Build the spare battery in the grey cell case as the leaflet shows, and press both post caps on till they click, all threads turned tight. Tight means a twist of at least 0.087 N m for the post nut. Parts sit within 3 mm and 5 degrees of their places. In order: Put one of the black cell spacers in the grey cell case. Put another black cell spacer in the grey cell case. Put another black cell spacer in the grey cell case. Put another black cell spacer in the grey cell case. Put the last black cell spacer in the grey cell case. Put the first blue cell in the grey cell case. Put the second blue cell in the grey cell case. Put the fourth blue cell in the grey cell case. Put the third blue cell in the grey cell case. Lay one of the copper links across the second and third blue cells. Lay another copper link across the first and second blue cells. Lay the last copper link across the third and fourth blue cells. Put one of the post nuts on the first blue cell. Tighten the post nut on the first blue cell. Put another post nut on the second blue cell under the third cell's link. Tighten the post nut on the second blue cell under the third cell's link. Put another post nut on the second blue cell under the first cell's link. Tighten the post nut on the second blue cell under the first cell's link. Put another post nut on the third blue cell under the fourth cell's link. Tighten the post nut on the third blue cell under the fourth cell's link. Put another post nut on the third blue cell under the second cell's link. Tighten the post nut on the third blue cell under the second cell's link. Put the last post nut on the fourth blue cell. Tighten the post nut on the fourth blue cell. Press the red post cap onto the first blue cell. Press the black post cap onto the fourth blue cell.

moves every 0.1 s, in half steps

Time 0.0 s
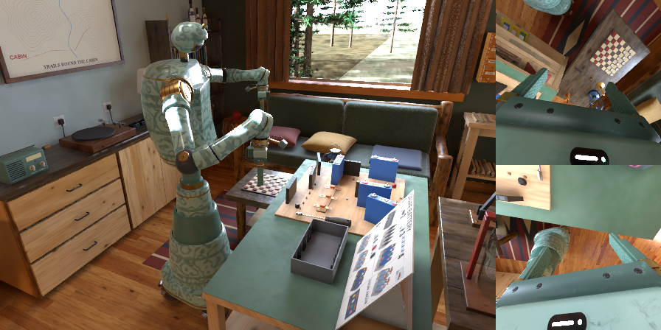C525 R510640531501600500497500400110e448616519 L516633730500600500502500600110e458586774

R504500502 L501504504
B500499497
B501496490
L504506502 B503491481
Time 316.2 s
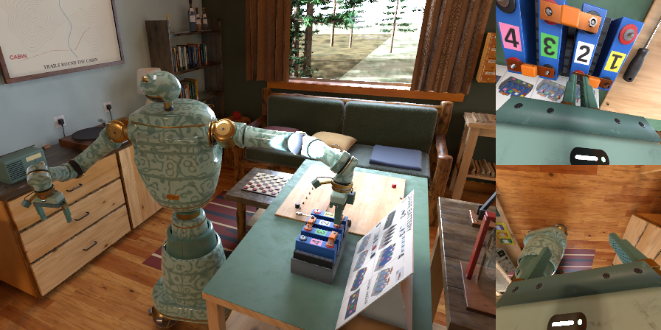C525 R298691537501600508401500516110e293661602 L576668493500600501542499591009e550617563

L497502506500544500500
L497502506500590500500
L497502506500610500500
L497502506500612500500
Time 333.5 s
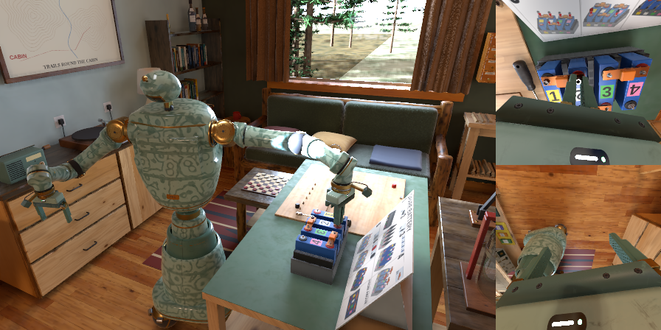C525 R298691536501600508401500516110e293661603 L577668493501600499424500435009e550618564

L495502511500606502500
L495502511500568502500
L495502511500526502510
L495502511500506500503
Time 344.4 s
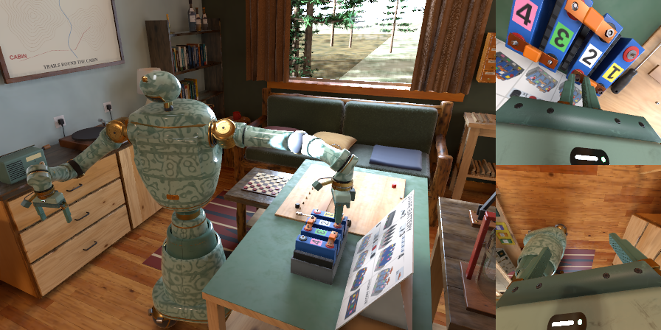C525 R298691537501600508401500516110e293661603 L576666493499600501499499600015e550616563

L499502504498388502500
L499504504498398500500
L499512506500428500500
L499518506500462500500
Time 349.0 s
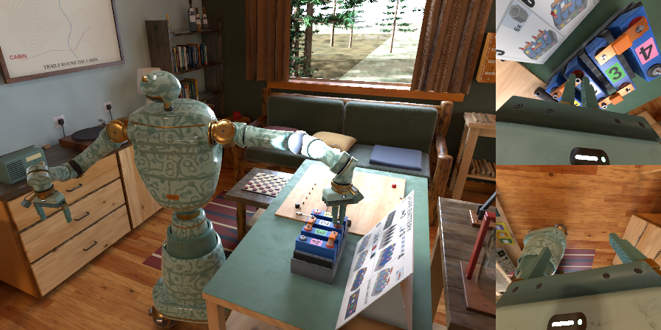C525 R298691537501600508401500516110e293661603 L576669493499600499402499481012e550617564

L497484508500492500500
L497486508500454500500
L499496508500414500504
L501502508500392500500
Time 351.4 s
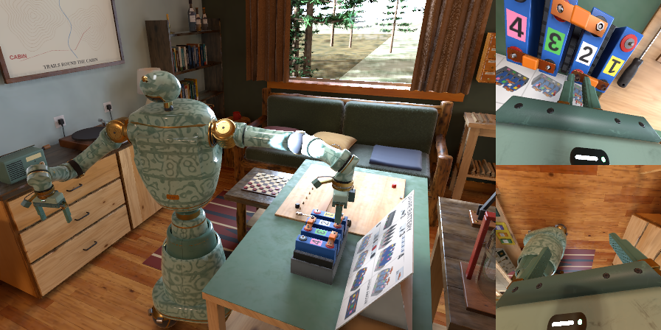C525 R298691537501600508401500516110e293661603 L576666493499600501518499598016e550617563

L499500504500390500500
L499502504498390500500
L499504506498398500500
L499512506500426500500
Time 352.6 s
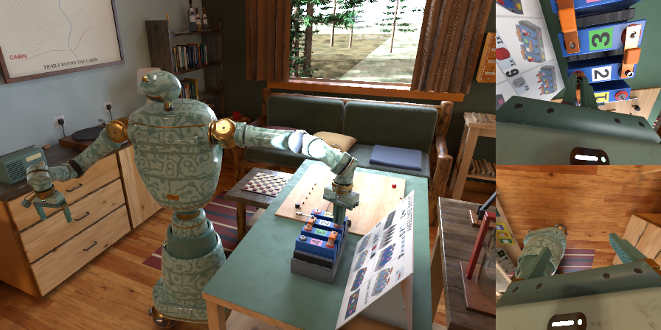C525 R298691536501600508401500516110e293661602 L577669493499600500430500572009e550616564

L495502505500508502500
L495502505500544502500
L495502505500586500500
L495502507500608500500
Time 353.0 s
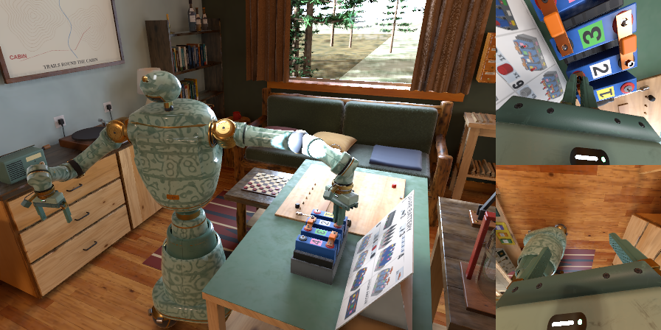C525 R298691537501600508401500516110e293661602 L577669493499600500455500589009e550616563

L495502507502612500500
L497502508502612500500
L497502508500614500500
L497502508500614500500
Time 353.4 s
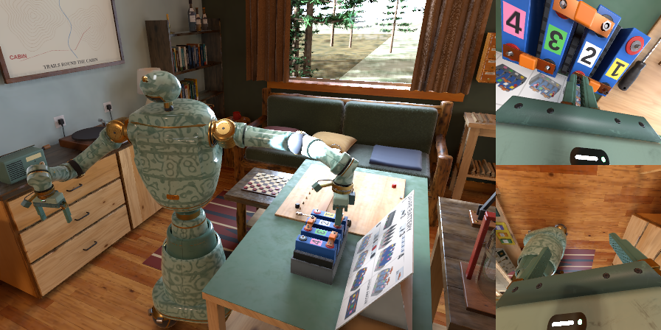C525 R298691537501600508401500516110e293661603 L576669493500600501534500594009e550617563

L497502508502614500500
L497502508502614500500
L497502508500614500500
L497502508500614500500
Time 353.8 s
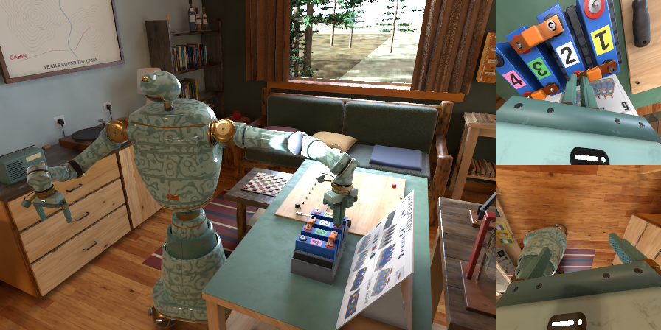C525 R298691536501600508401500516110e293661602 L576669493500600501592499540009e550617563

L497502508500614500500
L497502508500612500500e496506487
L497502508500614500500e495506489
L497502508500612498500e496512487
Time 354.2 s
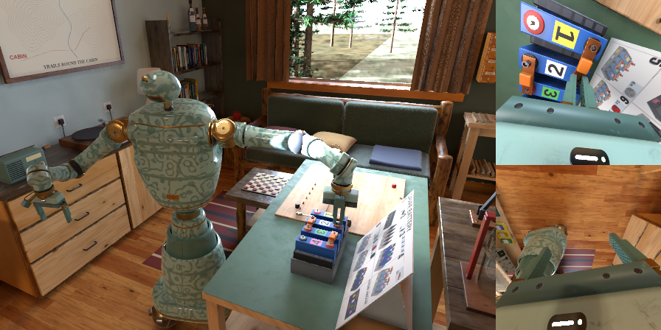C525 R298691537501600508401500516110e293661603 L576669493501600500592499461009e550616563

L497502508500614498500
L497502508500614500500
L497502508500614500500
L497502508500614500500
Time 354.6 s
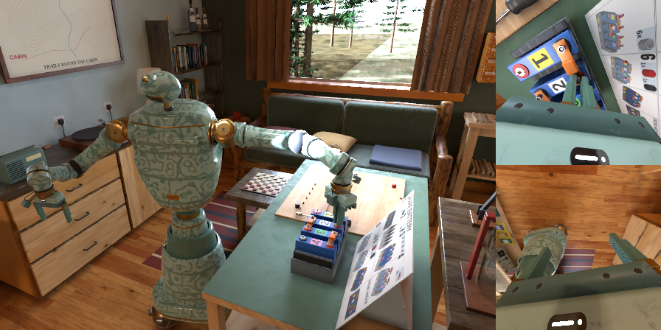C525 R298691536501600508401500516110e293661603 L577669493501600500534499406009e550616564

L495502507500612500500
L495502507500614500500
L495502507500614500500
L495502507500614500500
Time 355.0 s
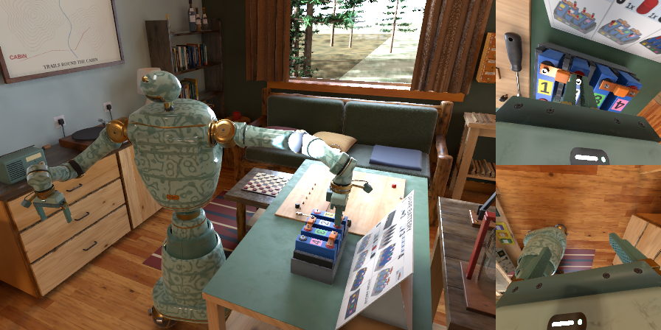C525 R298691536501600508401500516110e293661602 L577669493501600499456500410009e550616564

L495502507500614500500
L495502507500614500500
L495502509500606502500
L495502509500568502500
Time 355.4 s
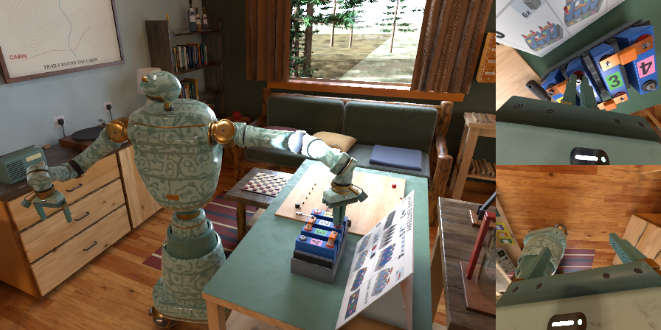C525 R298691536501600508401500516110e293661603 L577669493500600499405500469009e550617564

L495502509500528500510
L495502507500506500503
hold
hold
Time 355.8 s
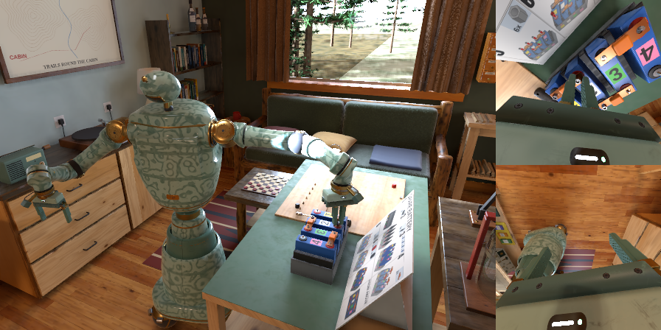C525 R298691537501600508401500516110e293661603 L576669493500600499402500481012e550617564

hold
hold
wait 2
L497490508
L499478508500492500500
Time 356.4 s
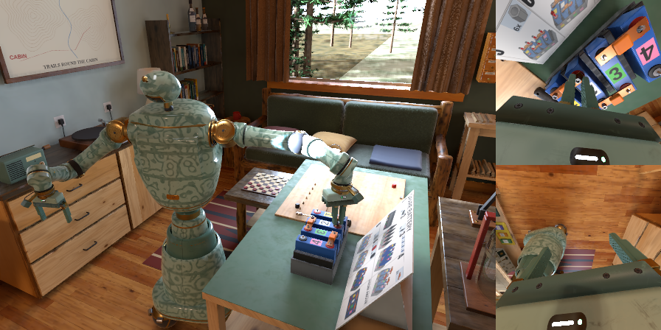C525 R298691537501600508401500516110e293661602 L576668493500600499402500481012e550617564

L499482508500454500500
L499494508500414502504
L499502508500392502500
L499504508500388500500
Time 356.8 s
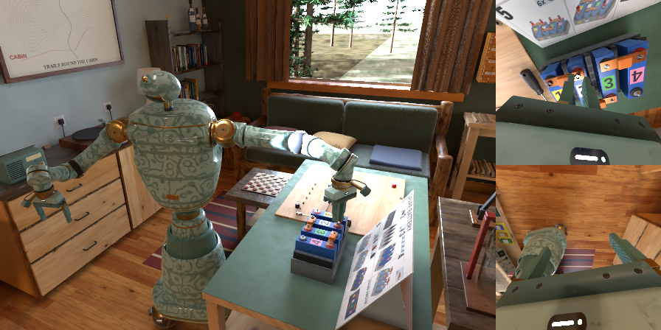C525 R298691537501600508401500516110e293661603 L576666493500600499424499435016e550617564

L499502508500388500500
L499502506498388500500
L499502506500388500500
L499502508500386500500
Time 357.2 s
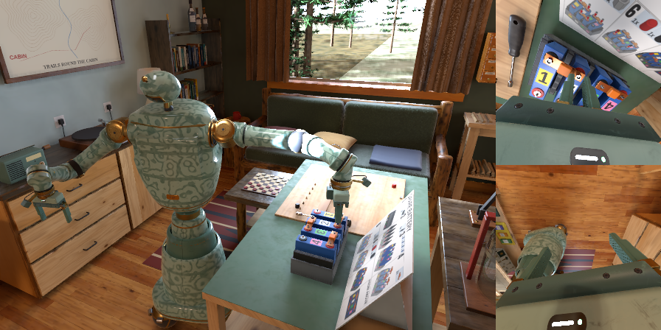C525 R298691537501600508401500516110e293661603 L576666493501600500496500400016e550616564

L499502506500388500500
L499504506500394500500
L499514506500428500500
L499522506500464500500
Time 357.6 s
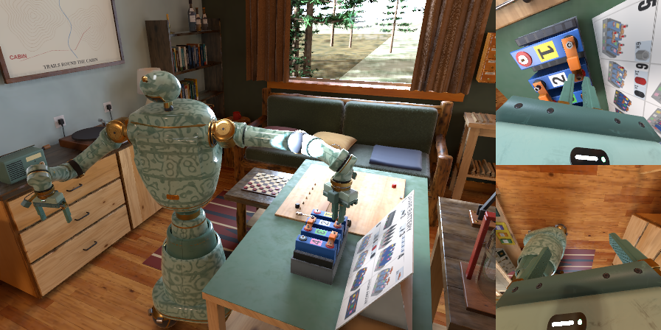C525 R298691537501600508401500516110e293661603 L576667493501600501562500421016e550616563

L499518508500488500500
L499510508
L499504506498500500500
L499502506498500502484
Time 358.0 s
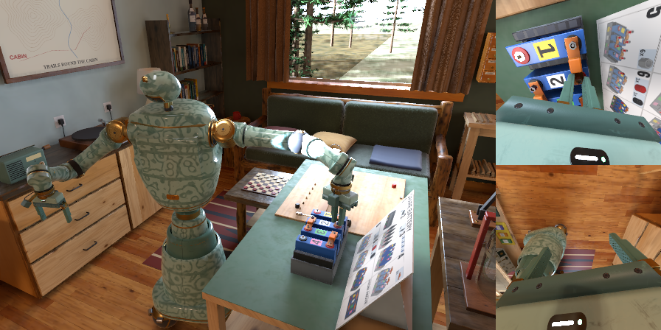C525 R298691537501600508401500516110e293661603 L576669493502600500566499425016e550616564

hold
L499500506500500500500
hold
L497502508500506500500
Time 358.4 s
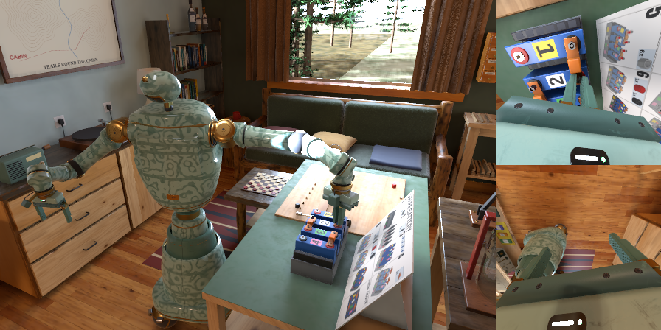C525 R298691537501600508401500516110e293661602 L577669493501600500566499425009e550617564

L497502508500534500500
L497502508500566500500
L495502505500584500500
L495502505500588500500
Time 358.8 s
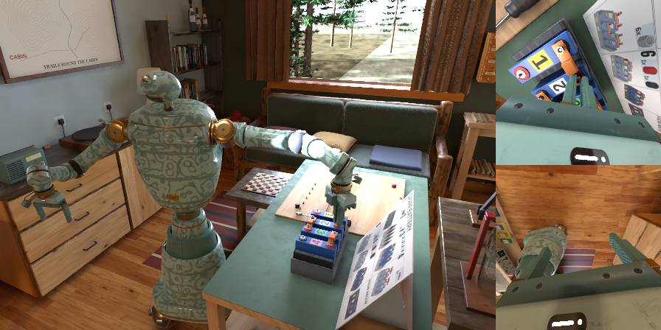C525 R298691537501600508401500516110e293661603 L577669493501600500532499405009e550616564

L497502508500588500500
L497502508500588500500
L497502508500590500500
L497502508500586500500
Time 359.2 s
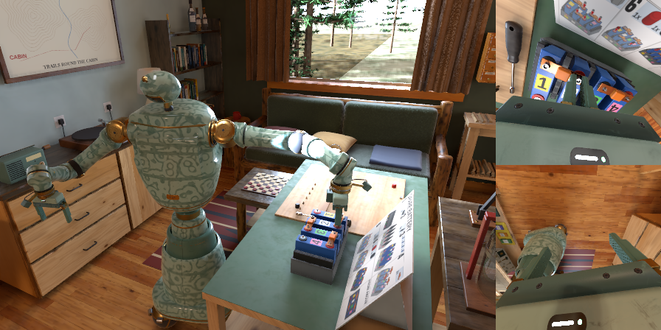C525 R298691537501600508401500516110e293661603 L576669493501600499470500405009e550617564

L497502508500572502500
L497502508500558502500
L497502508500548500500
L497502508500544500500
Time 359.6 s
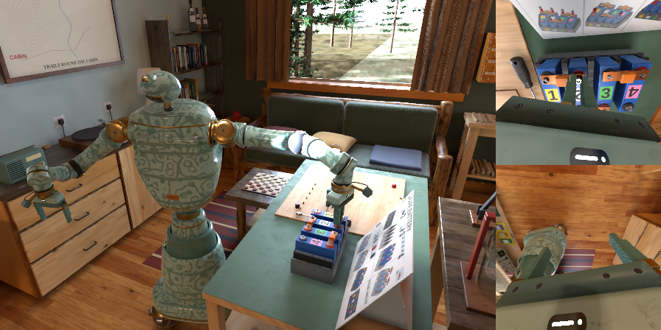C525 R298691537501600508401500516110e293661603 L576669493500600499432500426009e550617564

L495502507498540500500
L495502507498536500500
L497502508500532502500
L497502508500530502500
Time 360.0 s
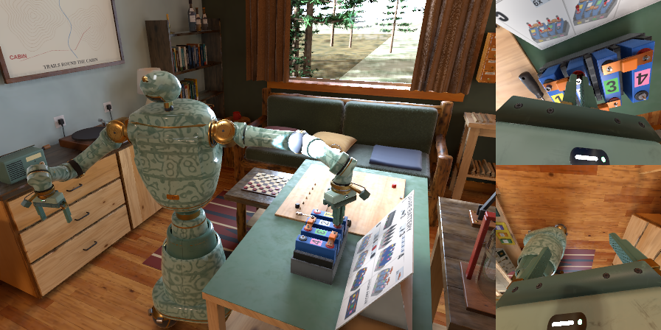C525 R298691537501600508401500516110e293661602 L576669493500600499415500447009e550617564

L497502508500526500500
L495502507500522500500
L495500507500518502500
L495500507500514502500
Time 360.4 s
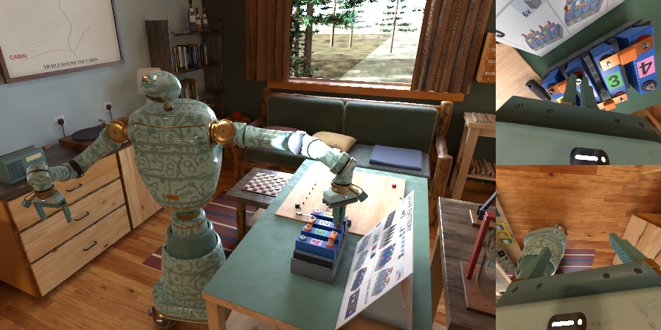C525 R298691536501600508401500516110e293661602 L576669493500600499408500461009e550617564

L495500507500510500500
L495500507498508500500
hold
L495500507500502502500
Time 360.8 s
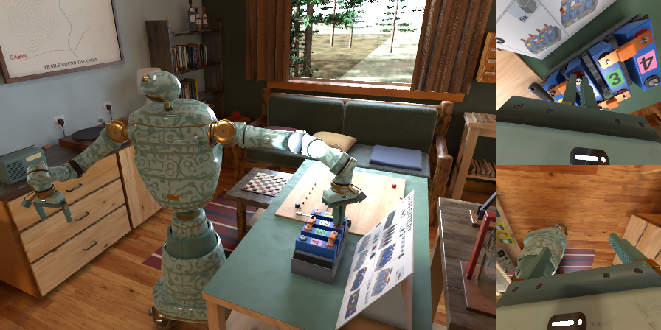C525 R298691537501600508401500516110e293661602 L577669493500600499406500467009e550617564

hold
hold
L495500507498510502500
L495500507500520502500
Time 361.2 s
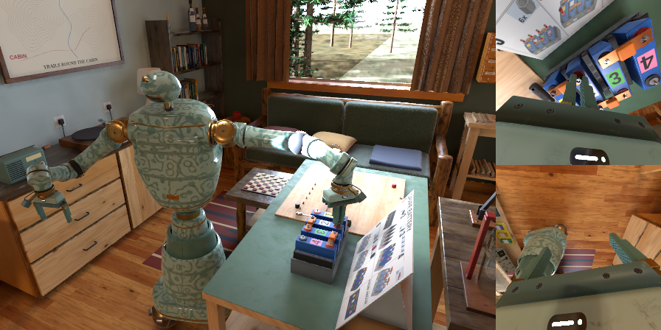C525 R298691537501600508401500516110e293661602 L577669493500600499405500470009e550617564

L495500507500524502500
L495502507500524500500e496508483
L495502507498518500500e495510489
L495502507498510502500e496518485
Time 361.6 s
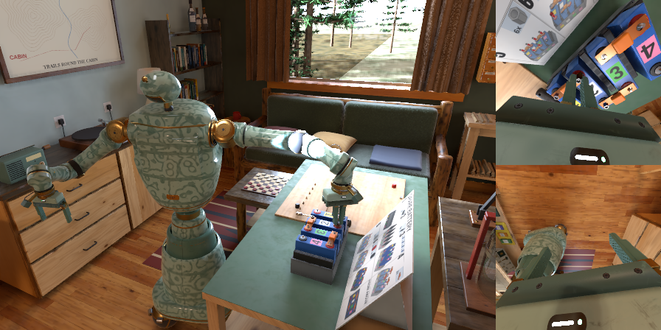C525 R298691537501600508401500516110e293661602 L576669493500600500401500485009e550617564

L495502507500506502500e494520483
L495502507500506502500e494520485
L495502507500506500500e496514483
L495502507500506502500
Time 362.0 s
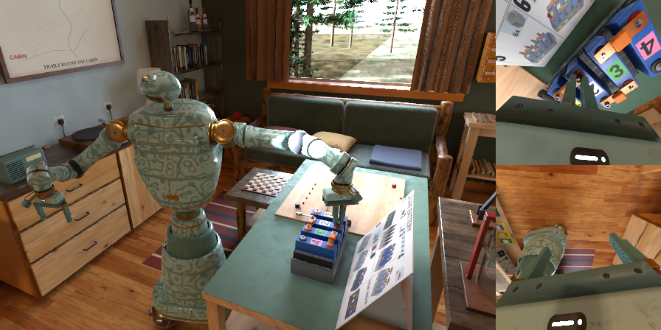C525 R298691537501600508401500516110e293661602 L576669493500600499401500488009e550616564

L495502505500506502500
L495502505500506502500
hold
L495502505500504500500
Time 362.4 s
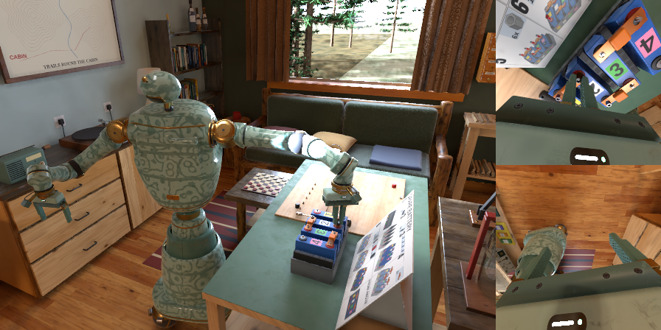C525 R298691537501600508401500516110e293661602 L576669493499600499400499492009e550617564

L495502507500506500500
hold
L495502505500506502500
L495502505500506502500
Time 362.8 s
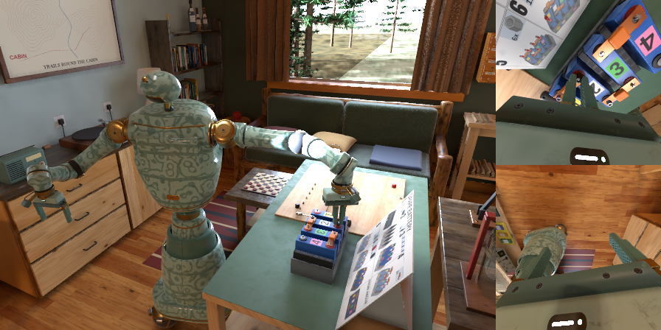C525 R298691537501600508401500516110e293661602 L576669493500600500400500495009e550617564

hold
hold
L497502506500500500500
hold
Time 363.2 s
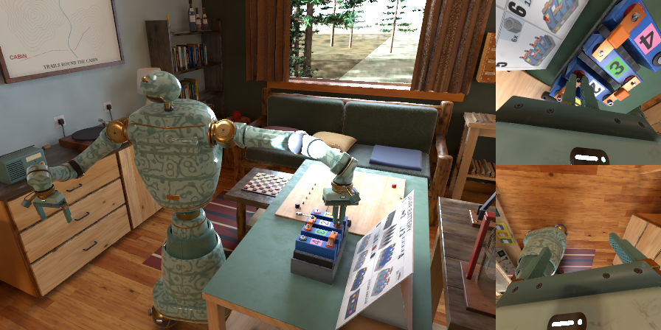C525 R298691537501600508401500516110e293661602 L576669493500600500400500496010e550617563

hold
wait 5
L497502506500500500510
L497502506500500500504
hold
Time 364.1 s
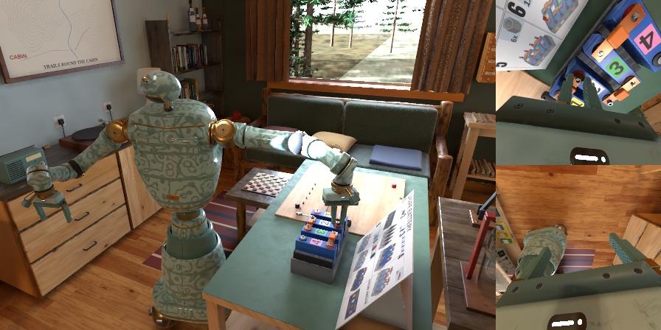C525 R298691537501600508401500516110e293661602 L576669493500600500400500496013e550617563

R499502504 L499488510498500500500
L496466512498500502516
L493458523498494500500
L489466539500488500500
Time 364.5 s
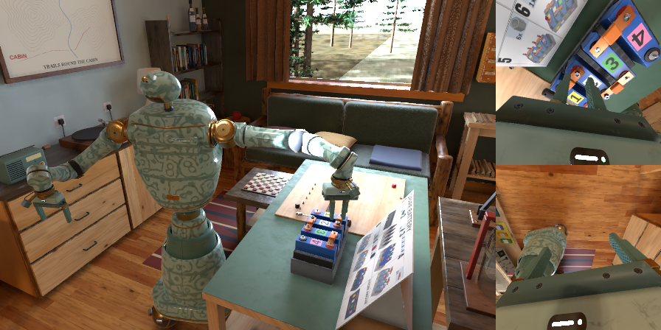C525 R298691537501600508401500516110e293661603 L576663494500600499400500495029e551614565

L486480565500482500500
L484492591500474502500
L485500613500466502500
L488508623500462502500
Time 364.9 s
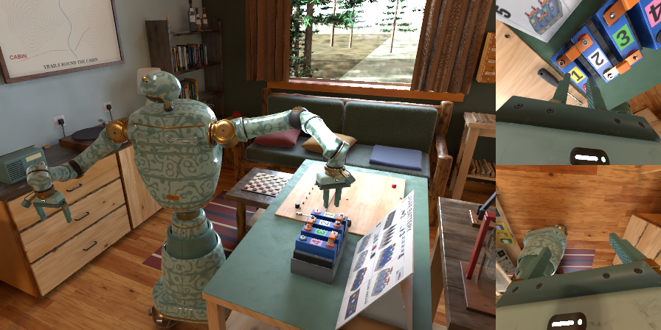C525 R298691537501600508401500516110e293661603 L573661511500600499403500477030e550595583

L498518627500460502500
L508530624500460502500
L519540621500460502500
L527544616502460502500
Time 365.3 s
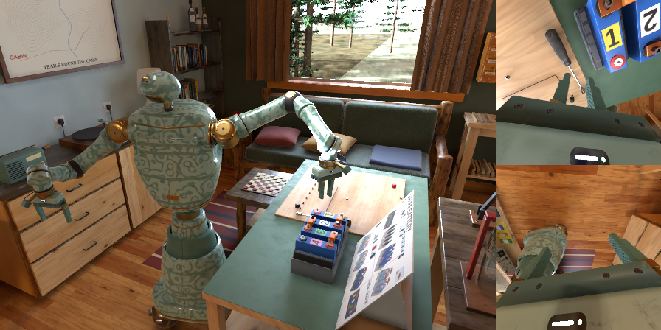C525 R298691537501600508401500516110e293661603 L574666536500600498413500450030e545584601

L538544612502460500500
L548546609500460500500
L555544602500462500500
L564544599500462500500
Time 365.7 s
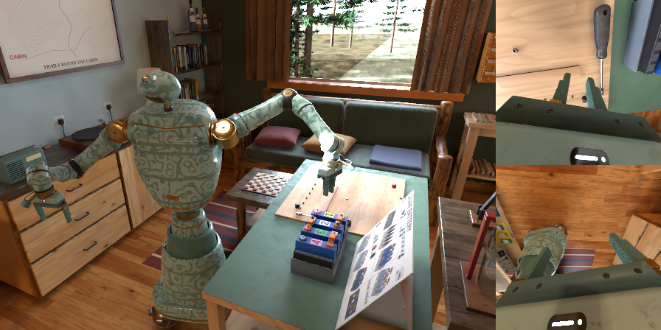C525 R298691537501600508401500516110e293661602 L584675559500600499431499428030e543585611

L573544592500460500500
L580546587500460500500e518552502
L581546579502464500500e520570503
L582544571502466500500e521578495
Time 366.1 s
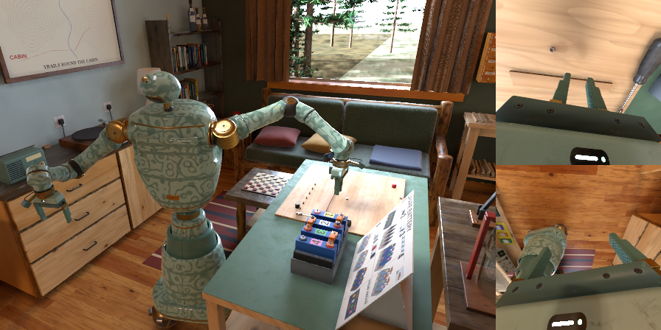C525 R298691537501600508401500516110e293661602 L599685577500600499454499411030e545596615

L568542555500472498500e522572487
L546538534500480498500e514552482
L524526517502490498500
L511512505
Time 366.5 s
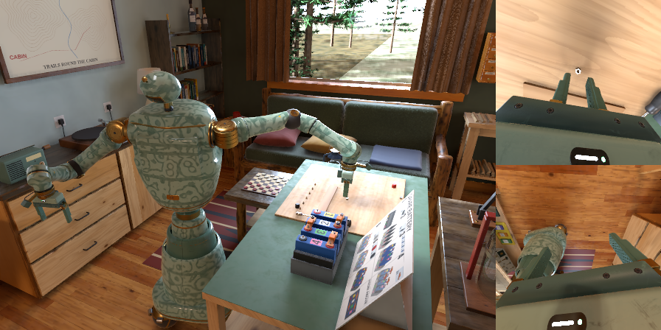C525 R298691537501600508401500516110e293661602 L609692585500600499468499405030e548608613

L504504502500500498500
hold
hold
L502500500
hold
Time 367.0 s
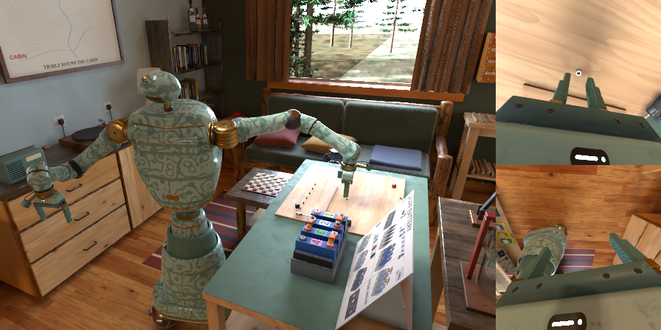C525 R298691537501600508401500516110e293661602 L610692585501600500468500405030e548608613

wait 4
L501504504
hold
hold
L502502502500498500500
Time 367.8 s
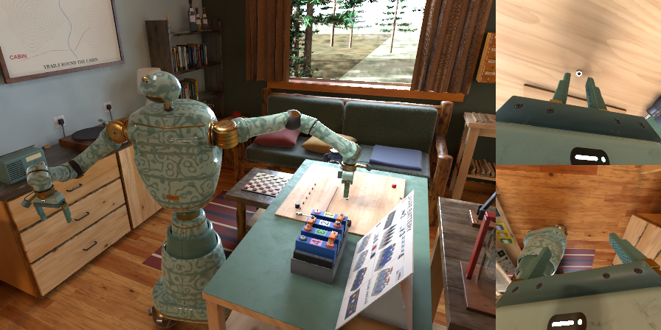C525 R298691537501600508401500516110e293661602 L610693585501600500468500405030e548609613

L506506501500490500500e505510489
L510512501500482500500e505518489
L510516499500482500500e506518485
L508518501500486500500
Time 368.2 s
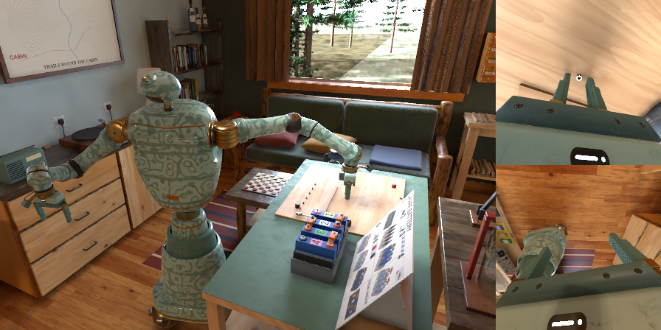C525 R298691537501600508401500516110e293661602 L612695585501600500479500402030e548612612

L504520501500492500500
R500500502 L502520502
hold
L502506502
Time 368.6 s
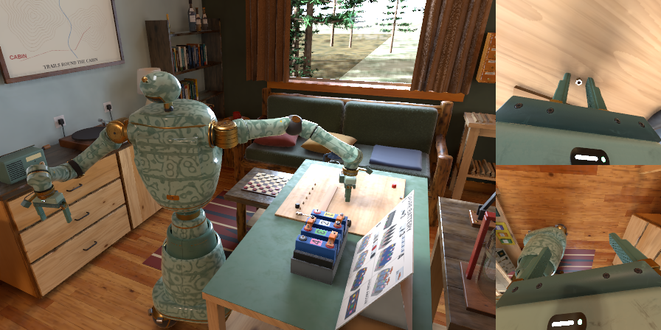C525 R298691536501600508401500516110e293661602 L612698585501600500481500402030e549614611

hold
hold
L502502502500500500470
hold
hold
